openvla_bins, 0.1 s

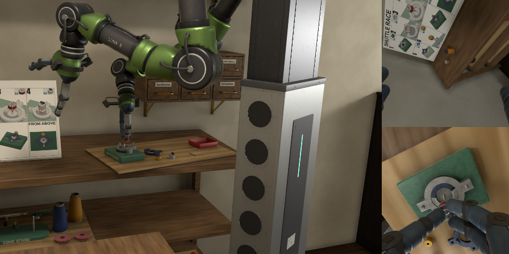R -235 26 1641, -4 97 24, -27 -24 93, 1, tips 0 -9 145, 12 9 146, -12 10 146. L -398 -107 1247, -64 49 59, 48 86 -20, 126, tips 0 75 145, 12 -74 147, -12 -74 147. Base. Camera 512, 5 -97 -23

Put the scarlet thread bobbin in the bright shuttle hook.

128 128 128 128 129 128 1 128 128 128 128 128 128 128 128 128 128 128 128 128 128 128 255 128 128 128 128 128 128 128 128 128 128 128 128
